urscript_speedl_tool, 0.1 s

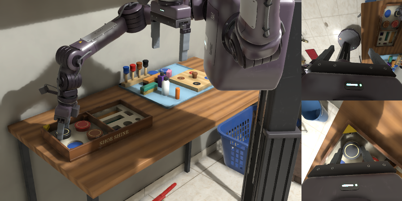R -310 699 1152, -20 98 2, 10 0 100, 58. L 51 316 938, 0 100 0, -56 0 83, 110. Base. Camera 734, 0 44 90, 100 -1 0

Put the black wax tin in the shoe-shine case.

speedl(in_tool([0.000, 0.000, 0.000, 0.00, 0.00, 0.00]), a=5) # right
rq_move(85) # right
speedl(in_tool([0.000, 0.000, 0.000, 0.00, 0.00, 0.00]), a=5) # left
rq_move(0) # left
set_base([0.000, 0.000, 0.00])
